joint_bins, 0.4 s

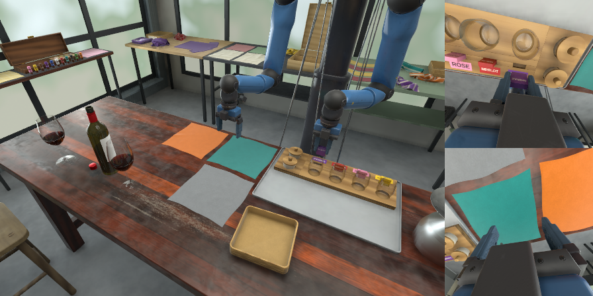R joints 5 3 105 0 -108 -5, 450 -250 125, 0 0 -100, 0 -100 0, 94. L joints -21 -17 121 0 -104 27, 311 129 103, 0 1 -100, 10 -99 -1, 35. Torso joints 781. Base. Camera 1229 299 724, -65 -49 -59, -59 80 -1

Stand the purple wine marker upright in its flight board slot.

128 128 128 128 128 128 255 128 127 105 128 152 128 78 128 128 128 128
